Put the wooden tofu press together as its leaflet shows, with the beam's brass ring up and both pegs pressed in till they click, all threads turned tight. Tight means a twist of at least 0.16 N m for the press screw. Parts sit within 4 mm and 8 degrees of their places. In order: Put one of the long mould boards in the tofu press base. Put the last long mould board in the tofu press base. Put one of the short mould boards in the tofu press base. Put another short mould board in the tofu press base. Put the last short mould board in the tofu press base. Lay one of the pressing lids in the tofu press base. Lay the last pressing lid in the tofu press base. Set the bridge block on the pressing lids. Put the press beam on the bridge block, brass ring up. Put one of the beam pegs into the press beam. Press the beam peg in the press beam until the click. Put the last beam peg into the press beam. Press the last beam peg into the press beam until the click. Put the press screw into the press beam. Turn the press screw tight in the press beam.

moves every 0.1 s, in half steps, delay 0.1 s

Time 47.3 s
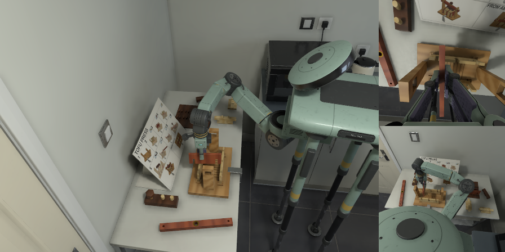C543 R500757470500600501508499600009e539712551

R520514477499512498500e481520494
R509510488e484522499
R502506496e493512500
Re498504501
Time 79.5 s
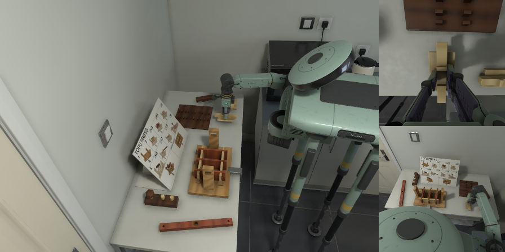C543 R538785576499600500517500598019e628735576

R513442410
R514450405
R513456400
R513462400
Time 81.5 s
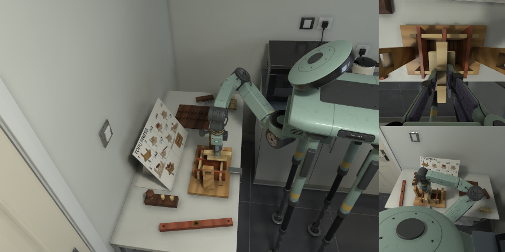C543 R516762478501600501516499599019e550713561

R470524483
R485516494
R495508496
hold
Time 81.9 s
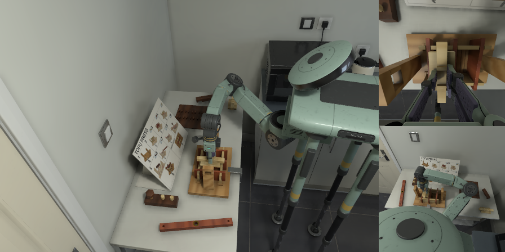C543 R510766474500600500516500599019e542718557

R498500501
hold
hold
R500510500
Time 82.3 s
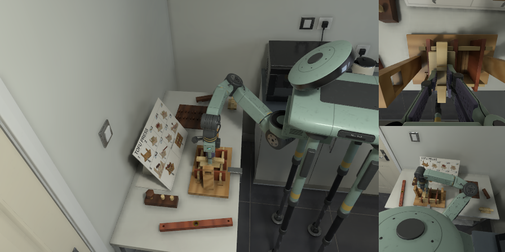C543 R509767474499600500516500599019e542718557

R502520499
R503524500
R501524502
R500524500
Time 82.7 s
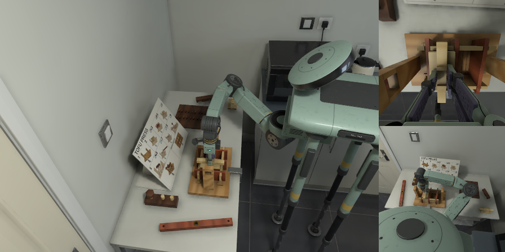C543 R509770474500600500516500599019e542719558

R500522500
R500512500
R500504500
hold
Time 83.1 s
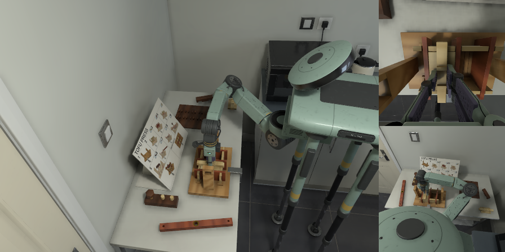C543 R509774474499600500516500599019e541721558

hold
R500500500500500500516
hold
hold
hold
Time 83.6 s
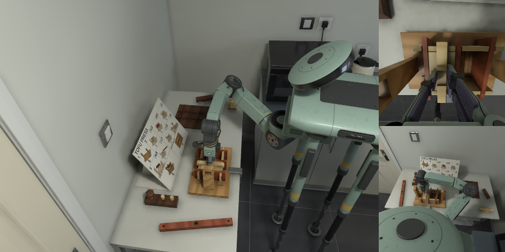C543 R509775474500600500516500599023e541721558

hold
hold
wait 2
R500478500
R500454500500498500507
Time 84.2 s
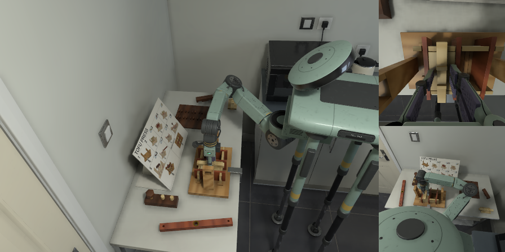C543 R509775474499600500516500599035e541721558

R503432508500490500500
R507420520500480500500e515484504
R518420541500474500500e527498520
R529432563502472499500e541508534
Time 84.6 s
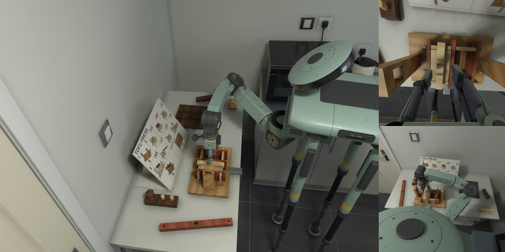C543 R510761476499600500509500600042e544717558

R535446581502472499500e566502545
R541460592502470499500e590496550
R543476598502470499500e605498551
R541486599502472499500e611502545
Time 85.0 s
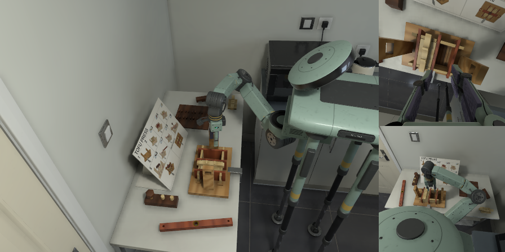C543 R517748492499600500487500599042e558718568

R540494597502472499500e619498536
R539498598500470497500e626492525
R538502601500470497500e629492516
R534506602502472499500e621494505
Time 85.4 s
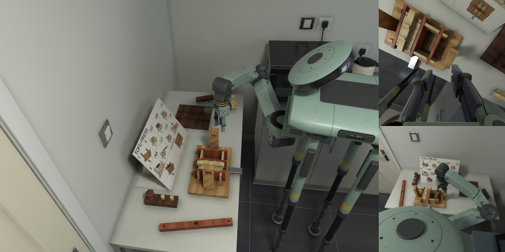C543 R526747514499600500466500594042e583718576

R531510604502470499500e608506501
R528512604502470499500e596508495
R524516602502470499500e587504490
R519520603503472500500e572502486
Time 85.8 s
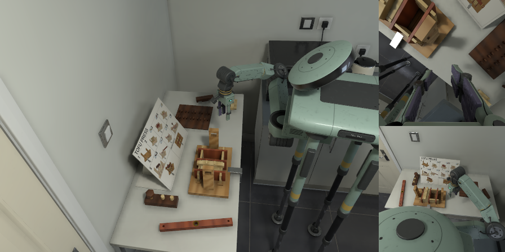C543 R532748536500600499446501584042e607719577

R518526601503472500500e559508489
R517530602500470500500e553506488
R518534601500470500500e543512491
R520536600503470500500e537508490
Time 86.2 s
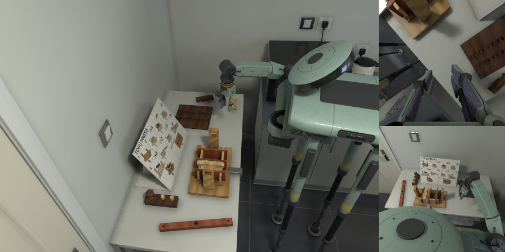C543 R536754559500600499429501571042e621720575

R522538596503472500500e532520496
R525540596503472500500e528514494
R527542597503470500500e525510494
R529540596503470500500e519520498
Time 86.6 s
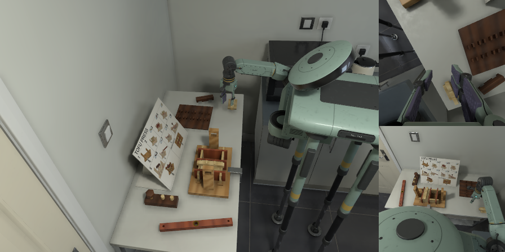C543 R541762580500600499416500554042e628723573

R529542596503470500500e512528503
R529546593502472499500e509510498
R527542582502474499500e506502498
R526538575503476500500
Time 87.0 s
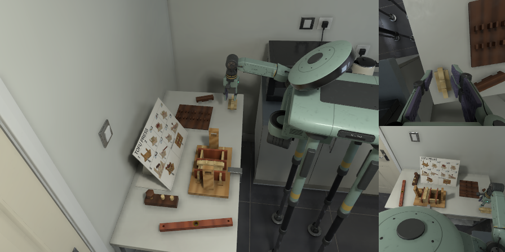C543 R547771600500600499406500534042e632727573

R520532557503480500500
R514528542503486500500
R505518524501492502500
R501512512500496500500
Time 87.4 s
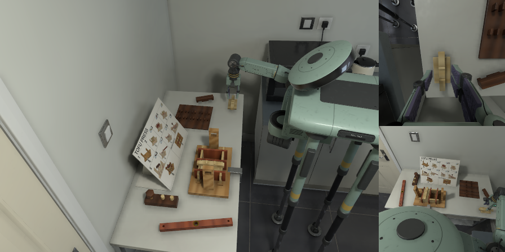C543 R552778614500600500402500519042e632731574

R501506504502498499500
hold
hold
R502514509
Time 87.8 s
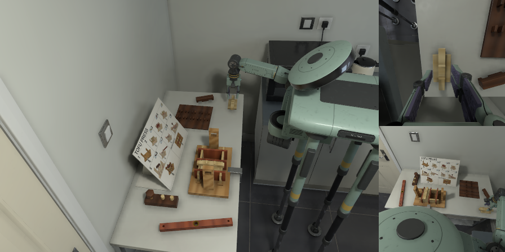C543 R553780615500600500401500517042e632732574

R504532519
R505544516
R503548510501500502500
R501550504
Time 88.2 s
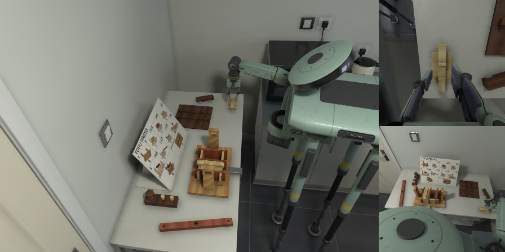C543 R553786618500600500401500517042e632735575

R501546502
R500528500
hold
hold
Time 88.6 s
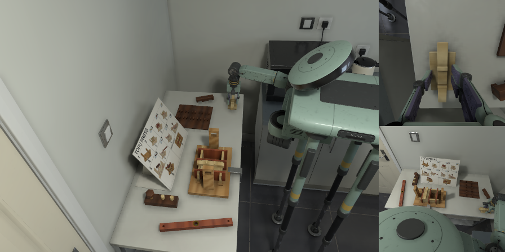C543 R553795619500600501401500517042e633740575

R500500500500500500467
hold
hold
hold
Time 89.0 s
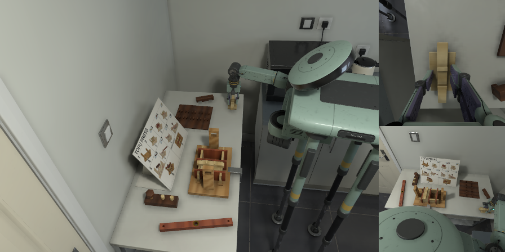C543 R553795619500600501401500517034e633740575

hold
hold
hold
hold
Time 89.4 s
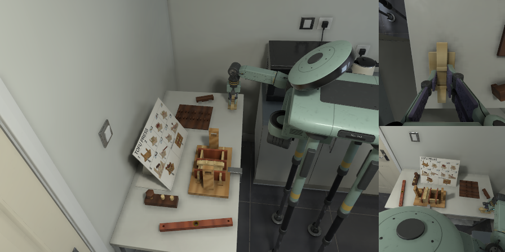C543 R553795619500600501401499517019e633740575

hold
hold
R496474491
R490450477
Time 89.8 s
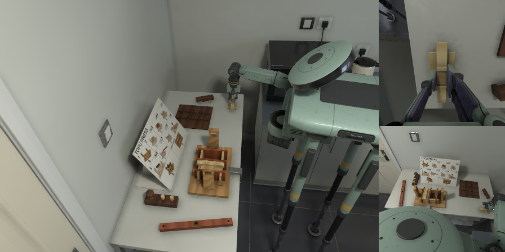C543 R553795619500600501401499517019e633740575

R480434453500502500500
R471436432498506501500
R466436418500516500500
R467440415499526498500
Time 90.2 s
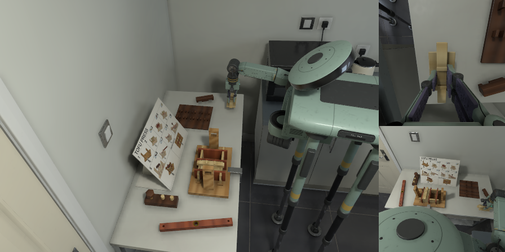C543 R549783609499600501402499519019e633733574

R465442414497532500500
R467446412498534501500
R469448408498534501500
R472448409497534500500
